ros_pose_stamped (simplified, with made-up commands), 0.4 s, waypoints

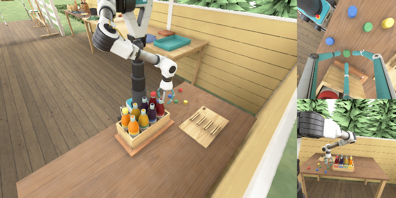R 480 -80 52, -1 0 -100, 99 13 -1, 45, tips 0 -29 200, 25 15 199, -25 14 200. Base. Camera 1005 -591 721, -62 44 -66, 57 82 2
pose: {position: {x: 0.4797, y: -0.0798, z: 0.0518}, orientation: {x: -0.660, y: -0.751, z: 0.003, w: 0.000}}
gripper: {position: 0.0451}
thumb: {thumb_x: 0.0000, thumb_y: -0.0289, thumb_z: 0.1998}
index: {index_x: 0.0252, index_y: 0.0146, index_z: 0.1994}
middle: {middle_x: -0.0250, middle_y: 0.0144, middle_z: 0.1997}
base: {forward: 0.0000, left: 0.0000, turn_left: 0.000}

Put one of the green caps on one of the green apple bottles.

pose: {position: {x: 0.4780, y: -0.0795, z: 0.0142}, orientation: {x: -0.660, y: -0.752, z: 0.001, w: -0.001}}
gripper: {position: 0.0447}
index: {index_x: 0.0253, index_y: 0.0150, index_z: 0.1993}
middle: {middle_x: -0.0251, middle_y: 0.0144, middle_z: 0.1996}
base: {forward: 0.0001, left: 0.0001, turn_left: 0.000}
